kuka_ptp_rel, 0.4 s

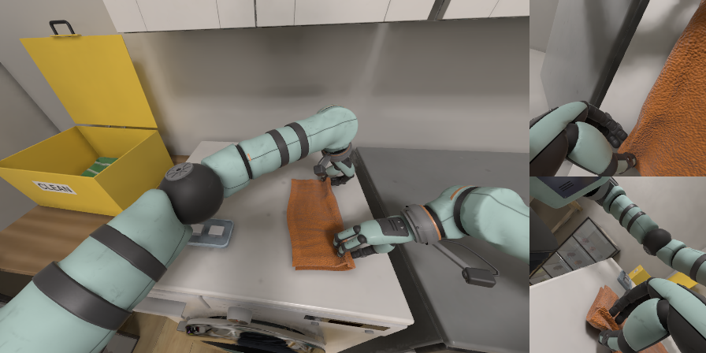R joints 51 76 -29 125 138 -60 -30, 424 -129 118, 0 37 -93, -2 93 37, 19, tips 13 23 105, 18 55 106, 4 55 105. L joints 110 11 -64 48 102 -84 -14, 638 -128 118, 35 30 -89, -3 95 31, 18, tips 13 -24 105, 18 -54 105, 3 -55 105. Torso joints 121. Base. Head 6 24. Camera 245 8 470, 74 10 -66, 10 -99 -3

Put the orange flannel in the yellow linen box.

R: PTP_REL {A1 -0.30, A2 1.29, A3 -0.25, A4 -0.34, A5 1.69, A6 0.28, A7 -1.94}
R: GRIP(31.3)
R: SET_thumb({thumb_x -0.1, thumb_y -2.3, thumb_z 0.2})
R: SET_index({index_x -0.1, index_y 3.8, index_z 0.1})
R: SET_middle({middle_x 0.0, middle_y 5.2, middle_z 0.0})
L: PTP_REL {A1 0.41, A2 -1.31, A3 0.13, A4 -1.95, A5 -0.07, A6 0.24, A7 -0.68}
L: GRIP(31.7)
L: SET_thumb({thumb_x -0.2, thumb_y 3.5, thumb_z 0.2})
L: SET_index({index_x 0.0, index_y -4.5, index_z 0.2})
L: SET_middle({middle_x 0.0, middle_y -4.2, middle_z 0.3})
